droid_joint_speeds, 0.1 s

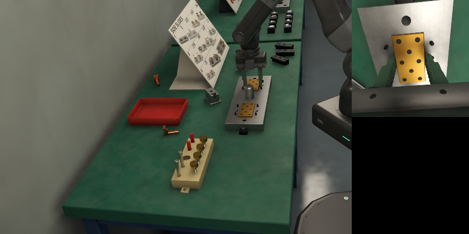R joints 51 37 104 -1 39 -103, 263 -359 44, -1 0 -100, -79 61 0, 48. Torso joints 472. Base. Camera 1015 976 830, -26 -82 -51, -91 38 -15

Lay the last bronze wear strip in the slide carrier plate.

[0.00, 0.00, 0.00, 0.00, 0.00, 0.00, 0.46, 0.000, 0.000, 0.000, 0.00]
